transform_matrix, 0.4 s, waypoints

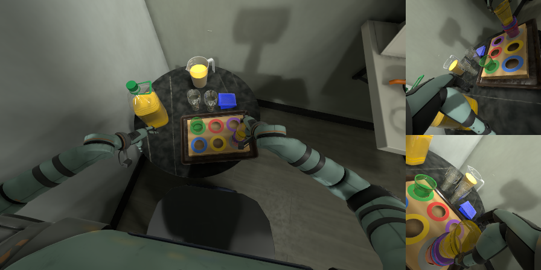R 478 -108 604, 0 0 -100, 97 26 0, 60, tips 13 4 105, 18 77 105, 3 77 106. L 378 301 602, 0 0 -100, -90 44 0, 81, tips 13 10 103, 18 -89 104, 3 -89 105. Base. Head 9 50. Camera 238 12 1158, 33 9 -94, 14 -99 -5
right matrix: -0.257 0.966 0.000 0.478 0.966 0.257 -0.003 -0.108 -0.003 -0.001 -1.000 0.604; gripper: 0.060; thumb: 0.013 0.004 0.105; index: 0.018 0.077 0.105; middle: 0.003 0.077 0.106
left matrix: -0.439 -0.899 0.000 0.378 -0.899 0.439 -0.001 0.301 0.001 -0.001 -1.000 0.602; gripper: 0.081; thumb: 0.013 0.010 0.103; index: 0.018 -0.089 0.104; middle: 0.003 -0.089 0.105
base: 0.000 0.000 0.000
head: 0.149 0.874

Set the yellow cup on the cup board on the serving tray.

right matrix: -0.257 0.966 -0.002 0.479 0.966 0.257 -0.005 -0.108 -0.004 -0.003 -1.000 0.622; gripper: 0.046; thumb: 0.014 0.014 0.105; index: 0.018 0.070 0.106; middle: 0.003 0.073 0.105
